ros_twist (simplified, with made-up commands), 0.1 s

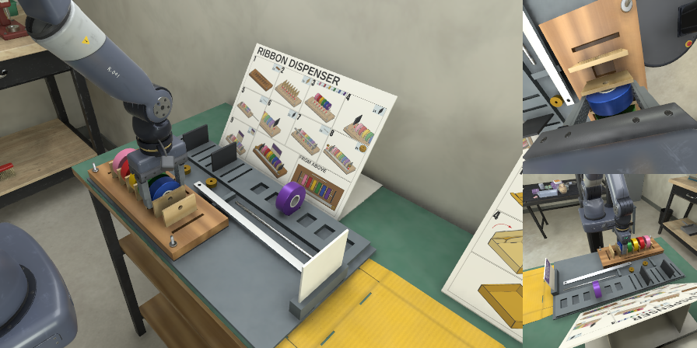R 431 66 67, 0 0 -100, -100 0 0, 73. Base. Camera 121 -549 637, 55 56 -61, 72 -70 1

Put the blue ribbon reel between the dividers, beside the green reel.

twist: {linear: {x: 0.000, y: 0.000, z: 0.000}, angular: {x: 0.00, y: 0.00, z: 0.00}}
gripper: {position: 0.088}
cmd_vel: {linear: {x: 0.000, y: 0.000}, angular: {z: 0.00}}
